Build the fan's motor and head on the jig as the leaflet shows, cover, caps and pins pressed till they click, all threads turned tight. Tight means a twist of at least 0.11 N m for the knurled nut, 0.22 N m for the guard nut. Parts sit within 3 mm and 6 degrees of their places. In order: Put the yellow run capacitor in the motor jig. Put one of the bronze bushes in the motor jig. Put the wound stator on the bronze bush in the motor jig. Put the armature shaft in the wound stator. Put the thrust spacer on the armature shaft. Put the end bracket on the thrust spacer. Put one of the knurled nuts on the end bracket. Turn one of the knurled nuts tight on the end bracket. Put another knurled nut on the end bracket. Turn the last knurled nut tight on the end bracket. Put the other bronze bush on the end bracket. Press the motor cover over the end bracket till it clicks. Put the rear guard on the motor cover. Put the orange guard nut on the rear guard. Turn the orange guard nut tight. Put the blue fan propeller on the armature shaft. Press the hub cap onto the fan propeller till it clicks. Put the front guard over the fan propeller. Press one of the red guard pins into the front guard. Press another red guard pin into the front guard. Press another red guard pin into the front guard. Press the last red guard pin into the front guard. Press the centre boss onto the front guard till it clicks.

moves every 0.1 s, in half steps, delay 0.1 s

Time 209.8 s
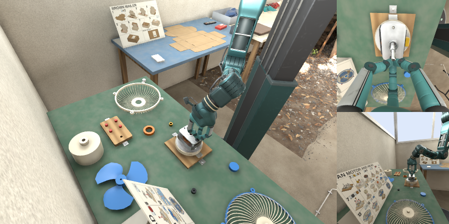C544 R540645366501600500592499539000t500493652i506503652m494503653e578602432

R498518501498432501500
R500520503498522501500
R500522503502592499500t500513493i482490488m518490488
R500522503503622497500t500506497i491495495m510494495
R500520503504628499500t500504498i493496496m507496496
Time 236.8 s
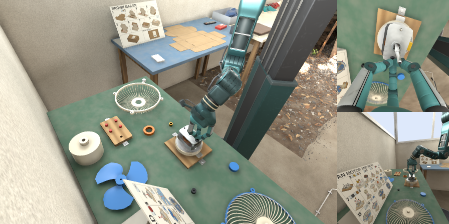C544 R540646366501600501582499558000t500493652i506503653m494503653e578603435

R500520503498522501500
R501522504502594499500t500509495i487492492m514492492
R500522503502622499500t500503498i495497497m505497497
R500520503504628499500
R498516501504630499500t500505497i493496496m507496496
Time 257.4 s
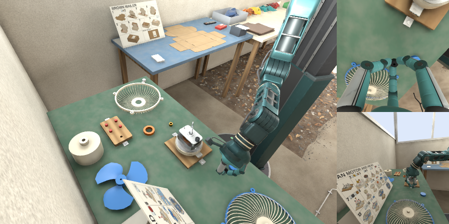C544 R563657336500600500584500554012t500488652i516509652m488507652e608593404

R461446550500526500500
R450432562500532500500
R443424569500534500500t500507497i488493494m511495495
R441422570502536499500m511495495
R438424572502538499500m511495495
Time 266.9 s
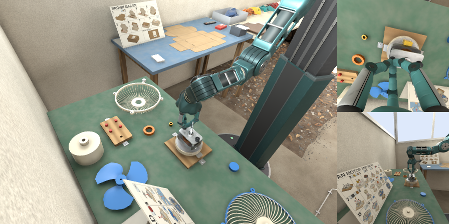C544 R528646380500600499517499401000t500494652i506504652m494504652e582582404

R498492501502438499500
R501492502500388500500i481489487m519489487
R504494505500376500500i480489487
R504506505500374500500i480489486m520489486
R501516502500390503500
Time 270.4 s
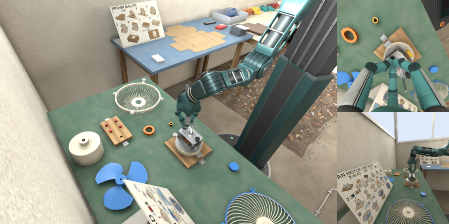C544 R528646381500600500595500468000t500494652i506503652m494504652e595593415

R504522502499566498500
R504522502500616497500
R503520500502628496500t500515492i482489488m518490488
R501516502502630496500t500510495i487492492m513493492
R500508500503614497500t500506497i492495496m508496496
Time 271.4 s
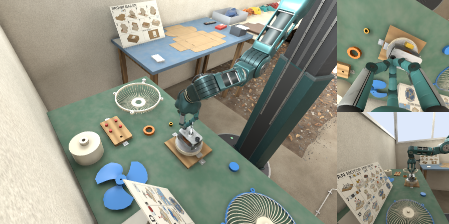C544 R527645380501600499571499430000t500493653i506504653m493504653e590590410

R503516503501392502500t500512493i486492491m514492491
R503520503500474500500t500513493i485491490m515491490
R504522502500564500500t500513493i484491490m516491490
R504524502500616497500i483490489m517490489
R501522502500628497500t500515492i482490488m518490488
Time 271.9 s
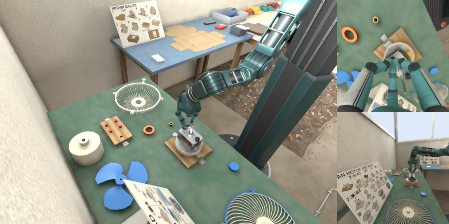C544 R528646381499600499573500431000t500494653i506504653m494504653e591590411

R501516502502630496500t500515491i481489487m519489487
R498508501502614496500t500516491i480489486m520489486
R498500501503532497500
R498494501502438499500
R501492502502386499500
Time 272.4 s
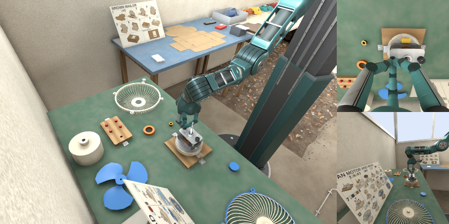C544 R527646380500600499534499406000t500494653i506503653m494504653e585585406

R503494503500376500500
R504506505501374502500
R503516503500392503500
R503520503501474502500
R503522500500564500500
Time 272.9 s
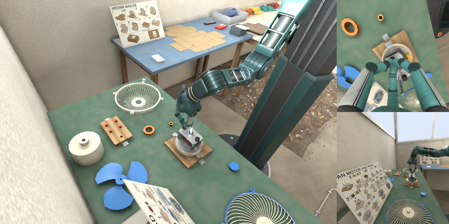C544 R528646381500600499593500463000t500494653i506503653m494504653e596594416

R503522500500616497500
R501522502500628497500
R501520502502630496500
R500516503502622496500
R500514503503580497500t500516491
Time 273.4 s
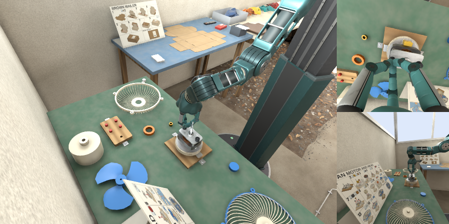C544 R528646380499600499508499400000t500494652i506503653m494504653e582582405

R501514504503534497500
hold
hold
R500504503502452499500
R498494501502402499500
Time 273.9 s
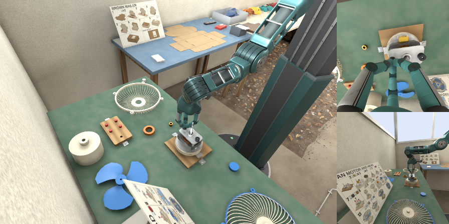C544 R528646380500600499513499401000t500494653i506503653m494504653e581581404

R498492501500378500500
R501494502500376500500
R503506503501374502500
R503514503500390503500
R503520503500474503500
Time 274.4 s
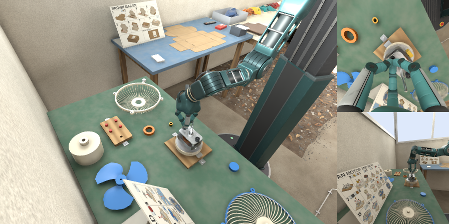C544 R528646381500600500593499464000t500494653i506503653m494504653e595593415

R504522502500564500500
R504522502500616497500
R504522502502628496500
R501516502502630496500
R500508500502614496500
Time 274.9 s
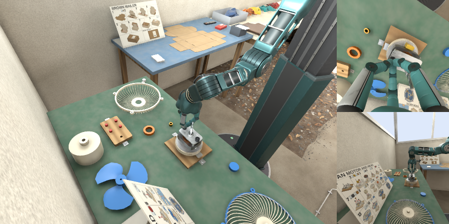C544 R528646381499600499535499406000t500494652i506503652m494504653e585585406

R498500501502530496500
R498494501503438497500
R501492502500388500500
R504494502501376502500
R504504505501374502500
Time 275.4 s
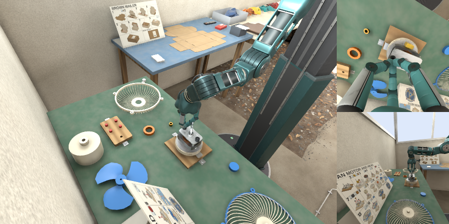C544 R528645380501600499571499429000t500494653i506503652m494503653e590590411

R503516503501390502500
R501520504500474500500
R503522500499564498500
R503522500500616497500
R501520502502628499500
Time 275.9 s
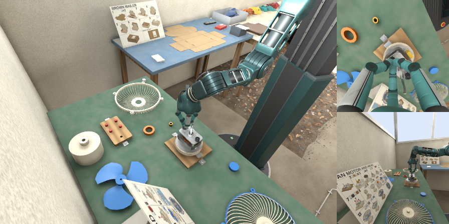C544 R528646381500600498572499431000t500494652i506503652m494504653e591590411

R500516500503630497500
R498508501502614496500
R497500503502530496500
R497492503502438499500
R501492502501388502500
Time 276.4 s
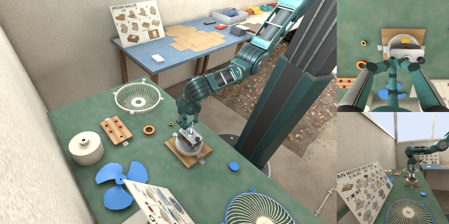C544 R527646380501600499534499406000t500494653i506503652m494503653e584585406

R504496502501376502500
R505506503500374500500
R501514504500390500500
R500520503501474502500
R501522502500566500500
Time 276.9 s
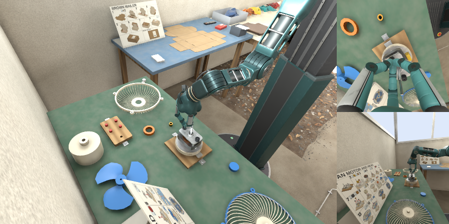C544 R528646381500600500593500464000t500494653i506503652m494504653e595594416

R503522500502618499500
R501520502500628497500
R498516501502628496500
R497508503502612496500t500515491i481489487m519489487
R497500503503530497500t500516491i480489486m520489486
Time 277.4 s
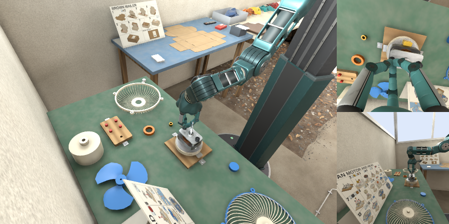C544 R528646380500600499518499402000t500494652i506503652m494504653e582582405

R497492503502440499500
R501492502501388502500
R503494503501376502500
R505506503501374502500
R503514503501390502500
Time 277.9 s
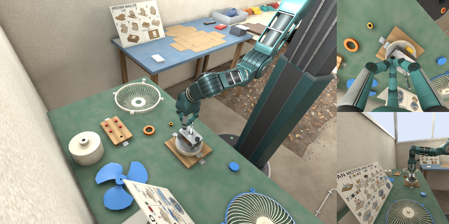C544 R528645381501600500585499447000t500494653i506503653m494503653e593592413

R503520503500474500500
R503522503499564498500
R503522500500616497500
R501522502503628497500
R501518502503630497500
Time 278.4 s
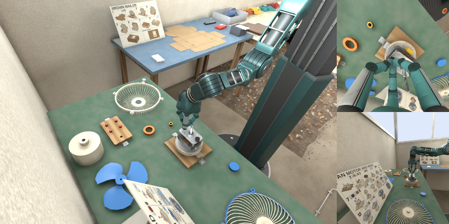C544 R528646381499600499555499417000t500494652i506503652m494504652e588588408

R500516503502622496500
R501514504502580496500
R501514504503534497500
R502514506
hold
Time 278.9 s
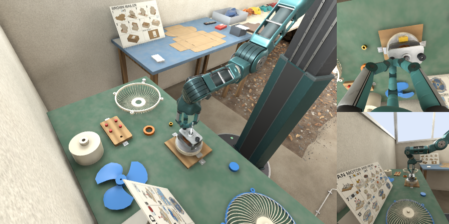C544 R528646380500600499502499400000t500494652i506503652m494504652e579580403

R502512506502494499500
R500502503502452499500
R498494501502406499500
R498492501500380500500
R501494504501376502500
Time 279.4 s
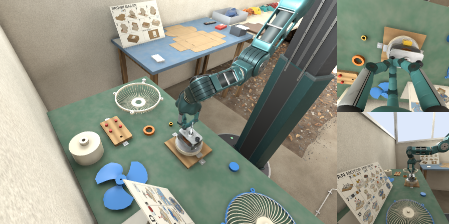C544 R527645380501600499563499422000t500494653i506503652m494503653e587587408

R504506505501374502500
R503514503501390502500
R503520503500474500500
R504522502500566500500
R504522502500616497500t500514492i483490488m517490488
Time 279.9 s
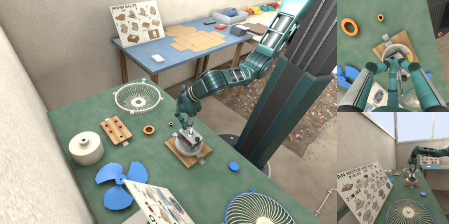C544 R528646381500600499585500448000t500494653i506503652m494504652e594592413

R503520500500628497500t500510495i488493493m512493493
R501514502502630496500t500506497i492495496m508496496
R498508501503614497500
R498500501503530497500
R498494501502438499500t500508497i491495495m509495495
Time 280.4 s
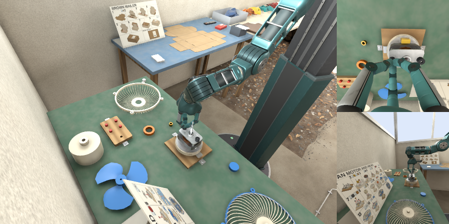C544 R528646380500600499517499401000t500493653i507504653m493504653e582582405

R500492503502388499500t500509496i489494494m510494494
R503494503500376500500t500510495i488493493m512493493
R504506505500374500500t500511494i487492492m513493492
R503516503501392502500t500512493i486492491m514492491
R503520503501474502500t500513493i485491490m515491490
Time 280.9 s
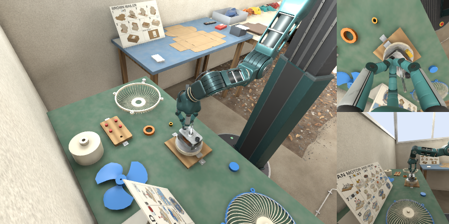C544 R528646381501600500593499464000t500494653i506504653m494504653e595594415

R504522502500566500500t500511494i487492492m513493492
R503522500500616497500t500507496i491495495m508495495
R501522502500628497500
R500516500502630496500
R498508501503614497500t500508497i490494494m510494495
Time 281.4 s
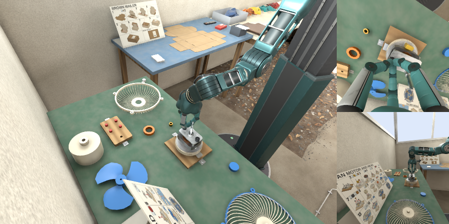C544 R528646380499600498535499406000t500494652i507504653m494504652e585585406

R497498503503530497500t500509496i488493493m511494494
R497492503502438499500t500510495i487493492m512493493
R498492501500386500500t500511494i486492491m513492492
R501496504501376502500t500510495i489493493m511494493
R504506505501374502500i488493493m512493493
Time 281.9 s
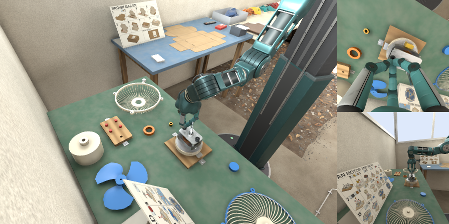C544 R528645380501600499571499430000t500493653i506504653m494504653e591590411

R503514503501392502500t500511494i487492492m513492492
R501520502500474500500t500512494i485492491m514492491
R504522502500564500500t500513493i484491490m515491490
R503522500500616497500t500514492i483490489m516491489
R501522502500628497500i483490488m517490488
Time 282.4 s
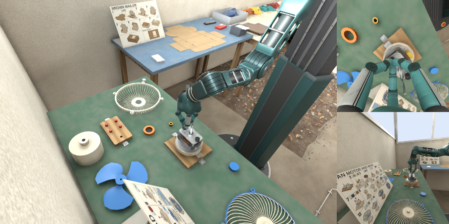C544 R528646381500600499564499423000t500494653i506504653m494504653e591590411

R500516500502630496500t500515492i482489488m518490488
R498508501503614497500t500516491i481489487m519489487
R497500503503530497500i480488486m520489486
R497492503502438499500
R501492502500388500500
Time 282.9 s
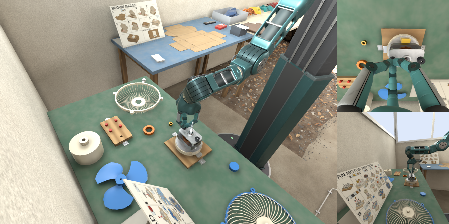C544 R527646380500600499534499406000t500494653i506503653m494503652e585585406

R504494502501376502500t500517491
R505506503501374502500
R503514503501390502500
R501520504500474500500
R501522502500564500500t500516490
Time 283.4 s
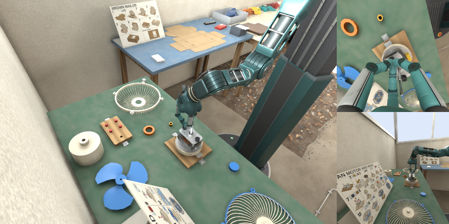C544 R528646381500600500593500464000t500495653i506504653m494504652e596594416

R503522500500616497500
R501522502500628497500
R500518503502630496500
R500514503503622497500
R499514506503580497500
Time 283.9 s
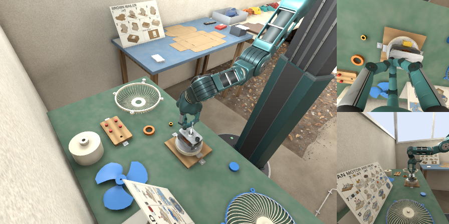C544 R528646380499600498515499401000t500494652i506504652m494504652e582582405

R501514507503534497500
hold
hold
R499502506502452499500
R498494504502402499500
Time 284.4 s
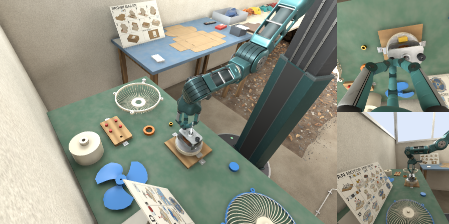C544 R528646380500600498512498401000t500494652i506503652m494504652e581582405

R498492504503376500500
R500494503501374502500
R504504502501374502500
R503514503500392503500
R503520503500474503500
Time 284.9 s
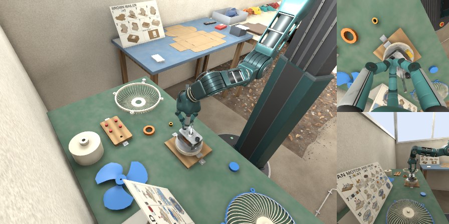C544 R528646381500600500593500464000t500494652i506504652m494503652e595594415

R503520503500564500500
R503522503500616497500
R501520502502628496500
R500514503502630496500
R500508503503614497500
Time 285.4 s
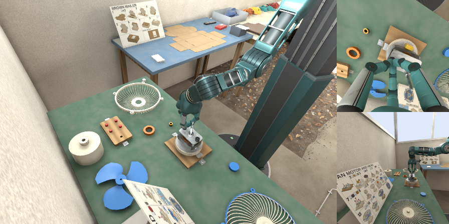C544 R528646380499600498535499406000t500494652i506503652m494503652e585585406

R498500504503530497500
R498492504502440499500
R500492503500388500500
R503494503501374502500
R504506502501372502500
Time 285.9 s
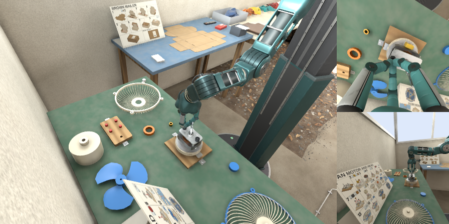C544 R528645381501600499571499430000t500494652i506503653m494503652e591590411

R503514503501390502500
R503520503500474500500
R503520503500566500500
R503522503502616499500
R501520502502630496500
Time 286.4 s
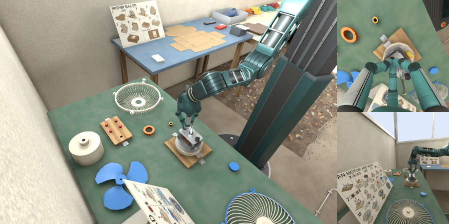C544 R528646381499600499573500431000t500494652i506503652m494504652e591590411

R500514503502630496500m519489487
R498508504503614497500t500512494i486492491m514492491
R498500504503530497500t500510495i487493492m513493492
R498492504502440499500t500511494i486492491m514492491
R500492503500388500500t500513493i485491490m515491490
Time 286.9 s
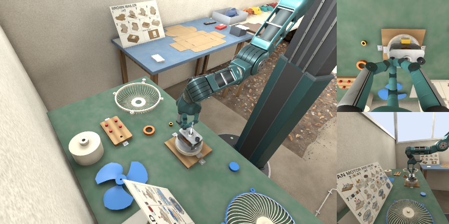C544 R527646381501600499543499410000t500494653i506504653m494504653e585585406

R503494503501376502500i484491490m516491490
R504506502501374502500t500515492i483490489m517490489
R503516503501390502500i482489488m518490488
R503520503500472500500t500516491i481489487m519489487
R503522503500566500500t500516491i480488486m520489486
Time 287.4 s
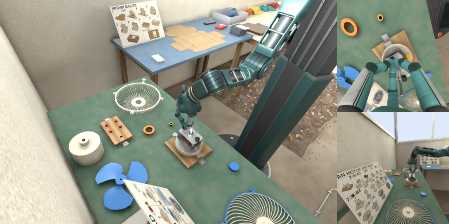C544 R528646381500600499590500457000t500494653i506504653m494504653e596594416

R504522502500618497500
R503520503500628497500
R500516503502628496500
R500508503503614497500
R498500504503530497500
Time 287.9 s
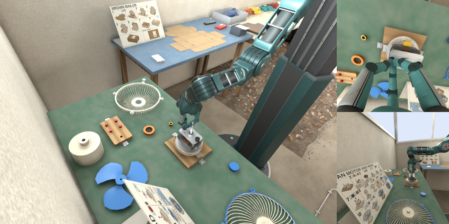C544 R528646380499600499517499401000t500494653i506504653m494504653e582583405

R498492504503438497500
R500492503502388499500
R503494503500376500500t500517490
R504506502500374500500
R503516503500390503500
